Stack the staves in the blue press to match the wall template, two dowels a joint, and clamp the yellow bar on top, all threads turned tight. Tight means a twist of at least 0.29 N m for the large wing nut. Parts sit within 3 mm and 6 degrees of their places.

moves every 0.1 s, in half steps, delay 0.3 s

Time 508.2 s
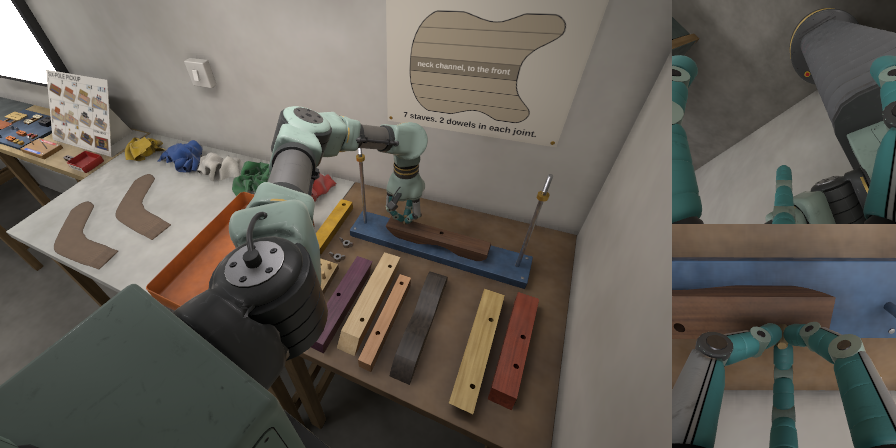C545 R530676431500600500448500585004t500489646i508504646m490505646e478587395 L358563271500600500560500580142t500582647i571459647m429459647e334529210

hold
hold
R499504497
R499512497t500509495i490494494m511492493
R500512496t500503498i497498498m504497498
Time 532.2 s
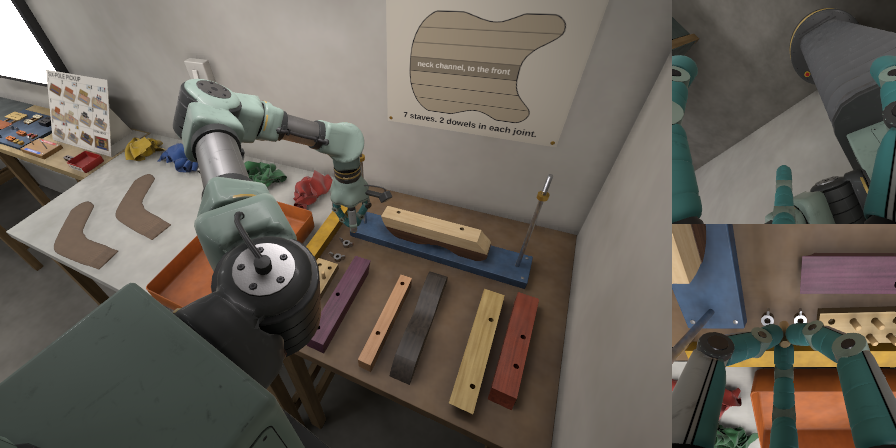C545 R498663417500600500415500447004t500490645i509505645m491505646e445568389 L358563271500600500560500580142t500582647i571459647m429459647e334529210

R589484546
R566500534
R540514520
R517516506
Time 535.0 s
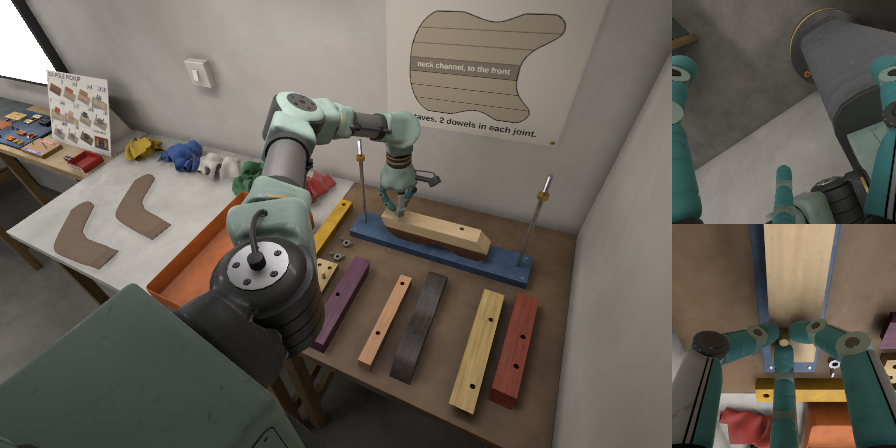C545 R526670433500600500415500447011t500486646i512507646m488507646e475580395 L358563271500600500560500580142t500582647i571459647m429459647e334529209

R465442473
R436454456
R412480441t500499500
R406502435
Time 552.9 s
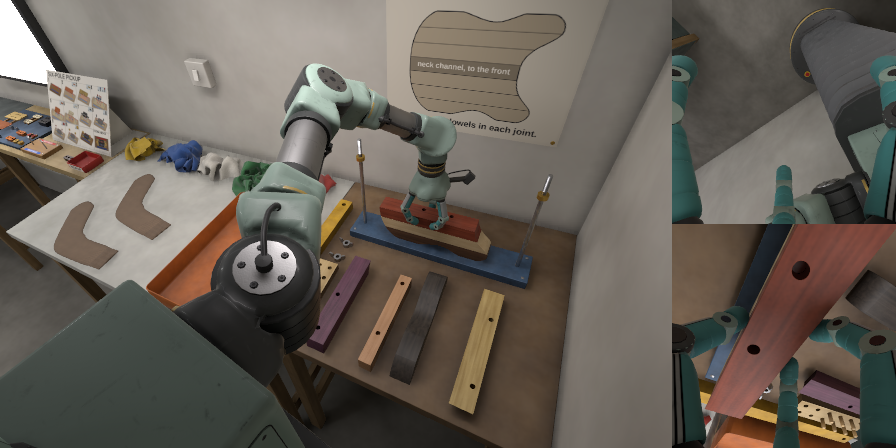C545 R542667419500600500452500412050t500459647i522519644m477519644e488570394 L358563271500600500560500580142t500582647i571459647m429459647e333528210

R462442493500510500500t500512500i493491501m506492501
R427454488500520500500i491492500m509492500
R396472485500528500500t500513500i490493500m510494500
R385486485500530500500t500513500m509494500
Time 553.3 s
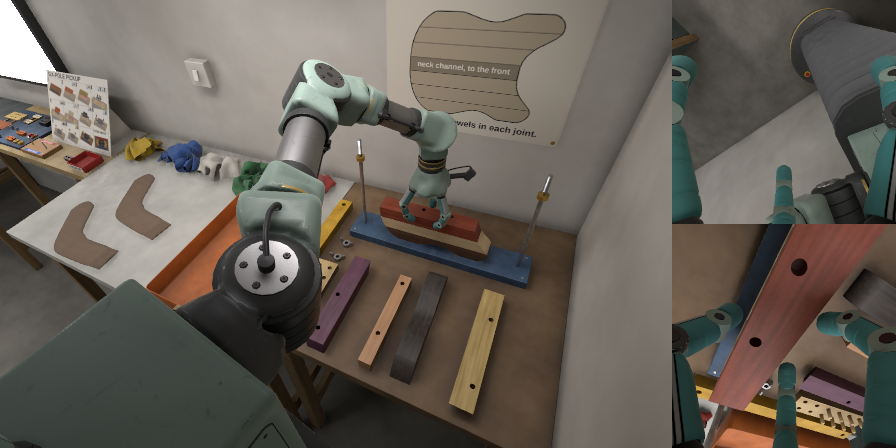C545 R541663419500600500452500412065t500454647i532521646m468521646e487567394 L358563271499600500560500580142t500582647i571459647m429459647e333528210

R380496485500532500500t500513500m504498500
R381498483500532500500t500506500i495498500m504497500
R382500481499532502500t500503500i499499500m501500500e388498473
R382500478499532502500t500504498i494497498m506497498e387500465
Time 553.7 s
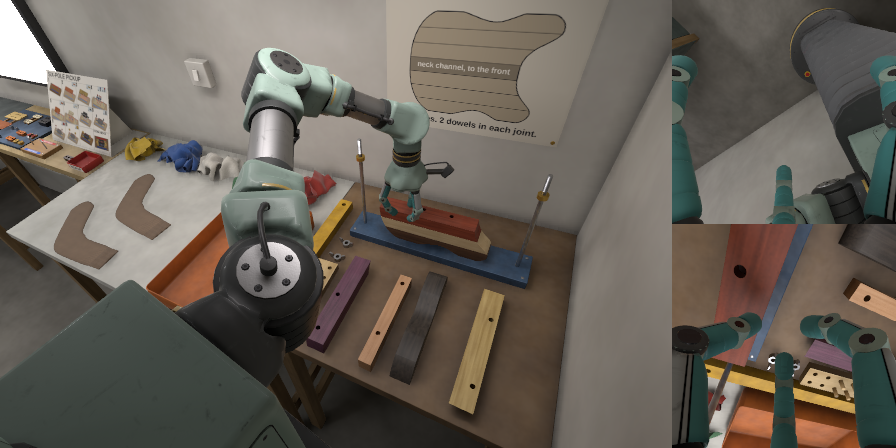C545 R525657417500600501439500421033t500472647i520511647m480512647e469561394 L358563271499600500560500580142t500582647i571459647m429459647e333528209

R383506472499528502500t500503500i499499500m501499500e392506461
R385512466500524500500t500505498i494497497m505497498e391514456
R393526457500518500500t500508496i489494494m510494495e397522453
R398536448500514500500t500499501i501501501m499501501e404528450
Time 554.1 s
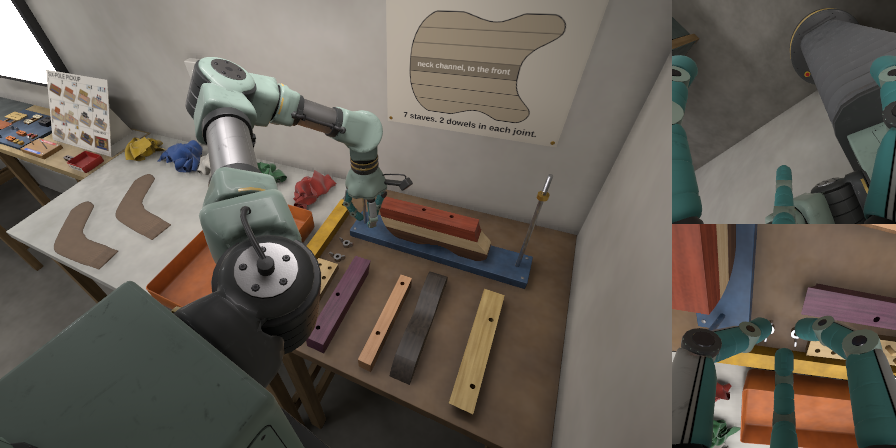C545 R502657414500600500424500435022t500480647i516509646m484510646e448561389 L358563271500600500560500580142t500582647i571459647m429459647e333529210

R408546440e416532450
R415550436499504502500
R425554435
R434552440
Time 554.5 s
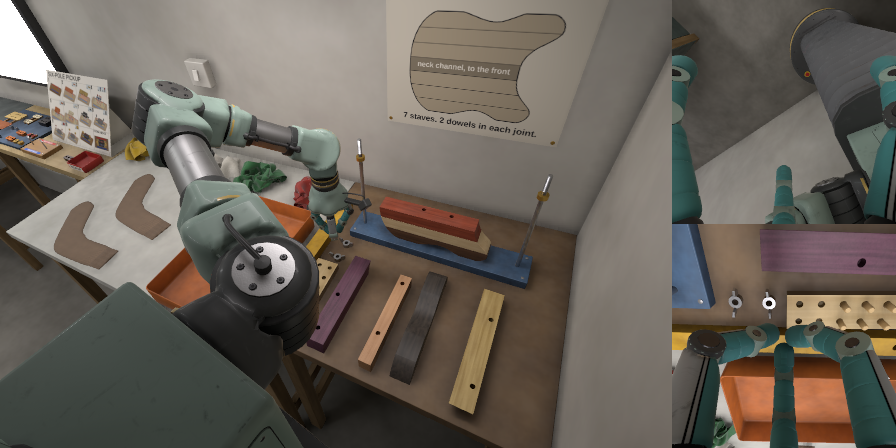C545 R481662406500600500416501446007t500486644i509505643m491505643e429564380 L358563271500600500560500580142t500582647i571459647m429459647e334529210

R455552458i501500500
R476548478
R493532493
hold
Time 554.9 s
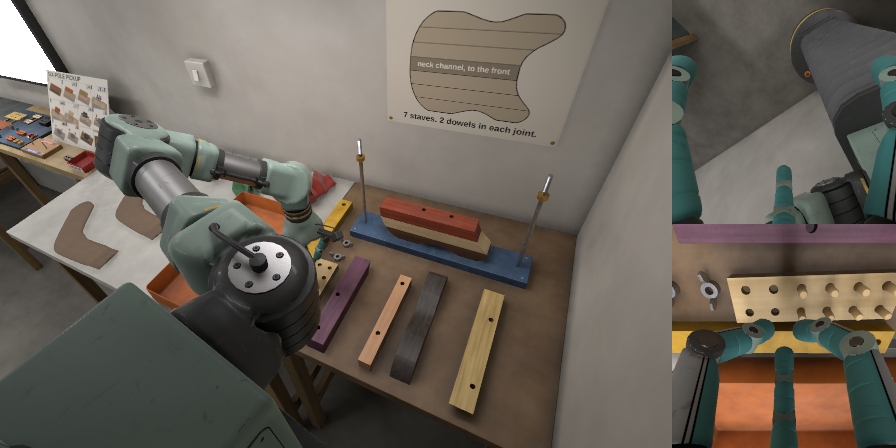C545 R466672395500600500415500448019t500482647i515509647m485509647e415571371 L358563271500600500560500580142t500582647i571459647m429459647e334529210

hold
hold
hold
hold
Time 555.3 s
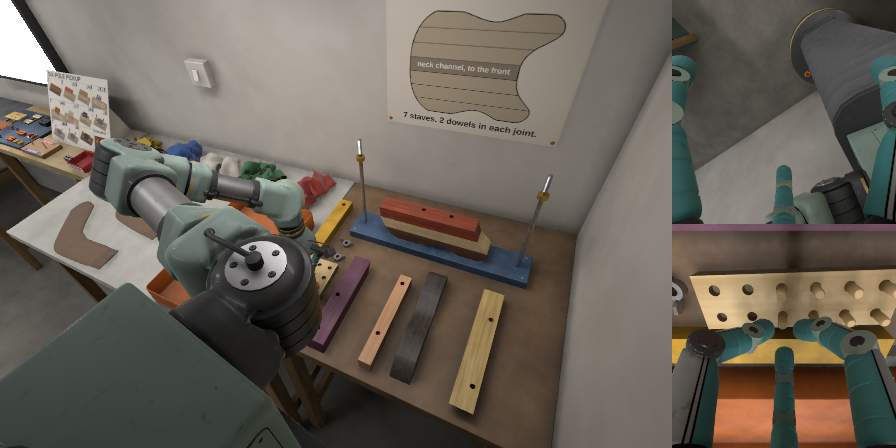C545 R463679392500600500415500448020t500482647i516509647m485509647e412578368 L358563271500600500560500580142t500582647i571459647m429459647e334529210

R501498498
hold
R503500499
hold
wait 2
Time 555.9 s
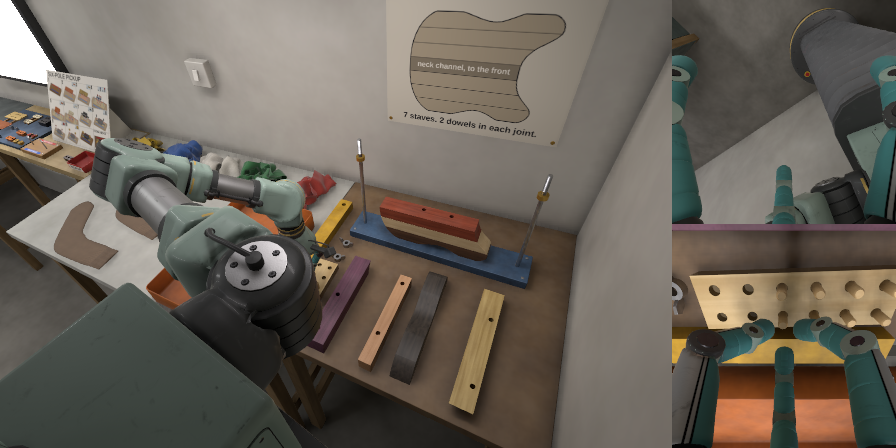C545 R463679392500600500415500448020t500482647i516509647m485509647e413578368 L358563271500600500560500580142t500582647i571459647m429459647e334529210

R503510499
R503524499
R503532499e503526502
R501528498
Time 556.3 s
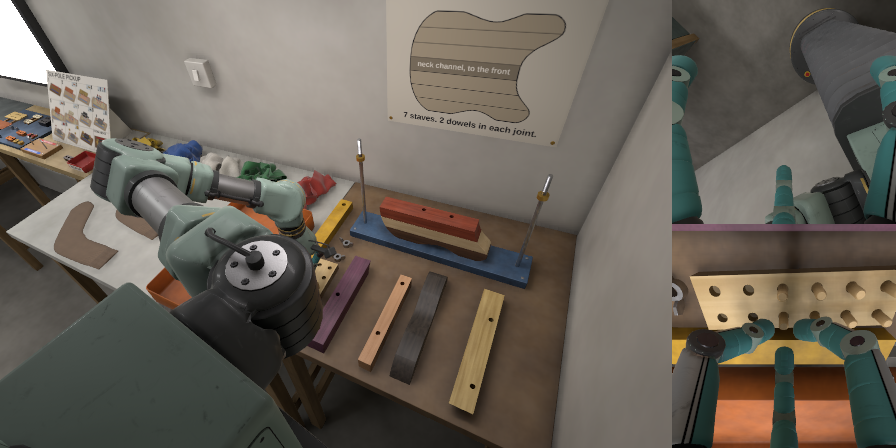C545 R463679392500600500415500447020t500482647i516509647m485509647e413578369 L358563271500600500560500580142t500582647i571459647m429459647e334529210

R501518498
R501508498t500505500i496498500m503498500
R501502498t500506500m504497500
R501500498t500506500i495497500m504497500
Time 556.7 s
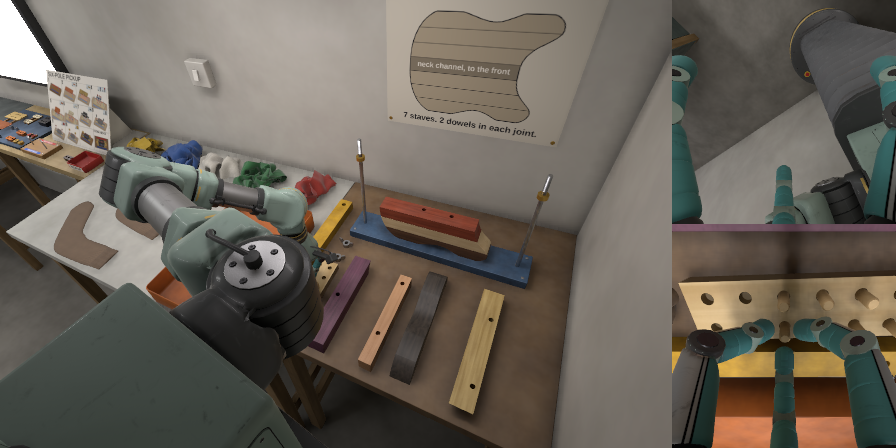C545 R463685392500600500415500448020t500482647i516509647m485509647e413582369 L358563271500600500560500580142t500582647i571459647m429459647e334529210

Rt500505500i495497500m505497500
Rt500503499i497498499m503498499
Rt500507496i492495495m509495495
Rt500512493i486492491m514492491
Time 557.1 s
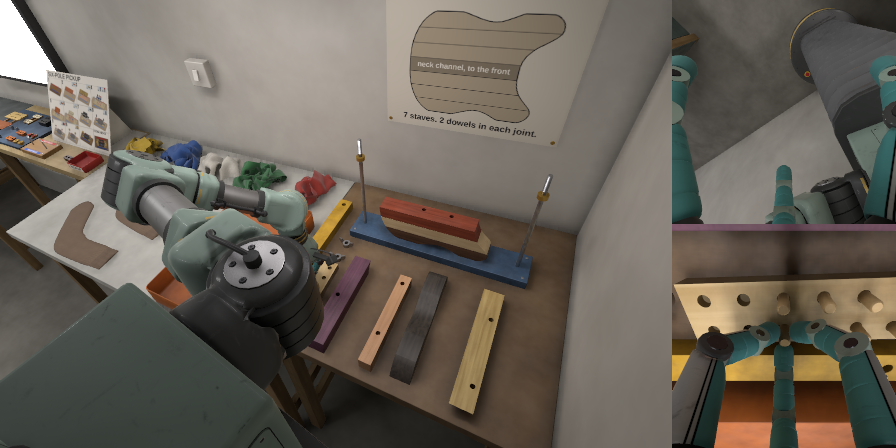C545 R463686392500600500415500448010t500488647i511507647m488507647e414584369 L358563271500600500560500580142t500582647i571459647m429459647e334529210

Rt500513493i484491490m516491490
hold
R502484497
R502456497t500511494
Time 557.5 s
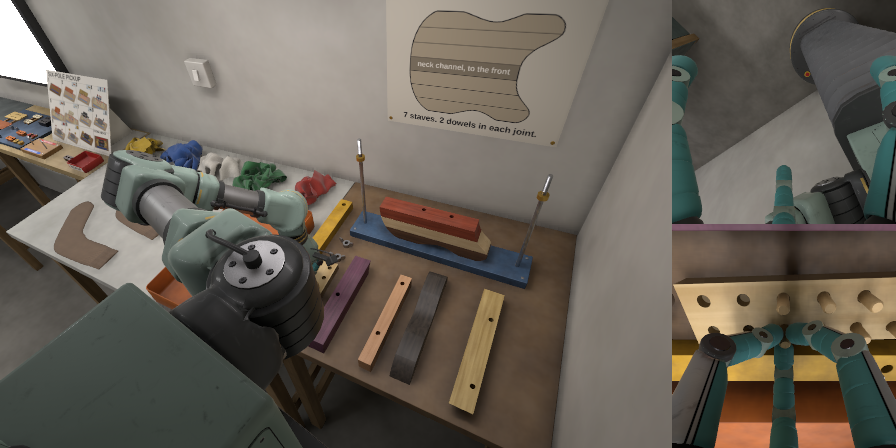C545 R463686392500600500415500448005t500491646i509505646m491505646e413584369 L358563271500600500560500580142t500582647i571459647m429459647e334529210

R506424501
R515400507e504410505
R537396516e526408519
R566408529e551422536
